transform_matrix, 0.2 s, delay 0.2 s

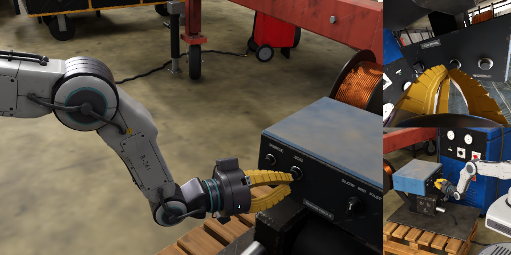R 744 -119 340, 99 -17 0, 17 99 0, 1. Camera 305 -583 817, 38 78 -50, 90 -44 0
matrix: -0.002 0.172 0.985 0.744 0.000 0.985 -0.172 -0.119 -1.000 -0.001 -0.002 0.340; gripper: 0.001

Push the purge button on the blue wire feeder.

matrix: -0.004 0.116 0.993 0.729 -0.001 0.993 -0.116 -0.076 -1.000 -0.001 -0.004 0.340; gripper: 0.000
